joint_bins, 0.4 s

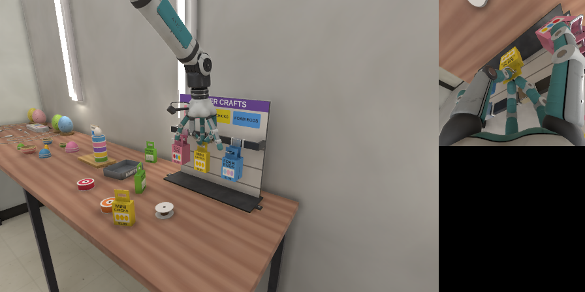R joints -6 41 85 0 48 0, 697 62 221, 11 1 -99, 99 10 11, 11, tips 0 -13 145, 94 -31 142, 9 11 146, -8 11 146, -100 -32 140. Torso joints 823. Base. Camera 176 -453 422, 73 61 -29, 65 -76 4

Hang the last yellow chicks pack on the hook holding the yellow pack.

128 127 128 128 129 128 23 128 128 129 134 126 123 128 128 128 128 128 128 123 127 124 128 128 128 128
